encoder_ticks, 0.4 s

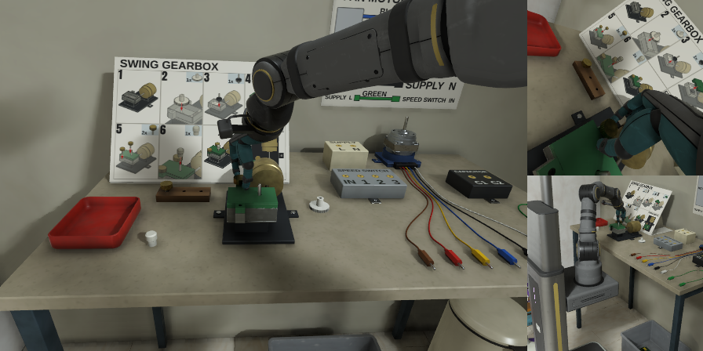R joints -63 18 -28 91 -2 38 20, 466 317 937, -2 1 -100, 93 36 -2, 17, tips 13 19 104, 13 60 106, 5 37 58. Torso joints 428. Base. Camera -33 319 1179, 90 -8 -42, -7 -100 4
1331,2254,1730,3089,2022,2476,2270,17,13,19,104,13,60,106,5,37,58,428,0,0,2048

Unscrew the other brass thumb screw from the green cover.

1188,2502,1544,2806,1940,2883,2948,17,13,19,104,13,59,106,5,36,62,428,0,0,2048
